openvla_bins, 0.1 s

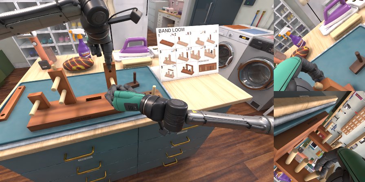R -63 -8 437, -31 -58 76, -94 32 -14, 28, tips 15 24 124, 24 70 125, 6 65 122, -10 40 66, -22 39 60. L -109 -103 459, 0 76 66, 27 63 -73, 13, tips 16 -32 124, 25 -61 126, 10 -61 126, -10 -43 56, -22 -42 51. Base. Head -4 33. Camera 417, 1 -76 -65

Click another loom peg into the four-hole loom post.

128 129 127 128 128 128 97 128 128 128 128 128 128 128 129 129 128 128 128 128 128 128 128 127 129 128 128 128 1 128 128 128 128 128 128 128 128 128 128 128 128 128 128 128 128 128 128 128 128
